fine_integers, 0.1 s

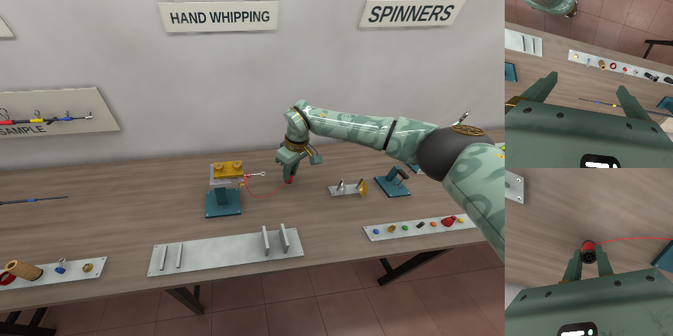R 590 -197 59, 0 0 -100, -54 84 0, 25. L 375 430 283, 0 0 -100, 0 100 0, 110. Base. Head -8 45. Camera 178 -12 523, 70 -10 -71, -14 -99 0
58977,-19664,5856,8912,-30089,11,2496,37458,42992,28289,13,-31395,-11,11000,0,0,0,-1409,7862

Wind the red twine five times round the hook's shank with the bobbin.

59295,-17436,10291,12890,-28592,13,4,37378,43044,28313,13,-31412,-3,11000,3,5,0,-1406,7861
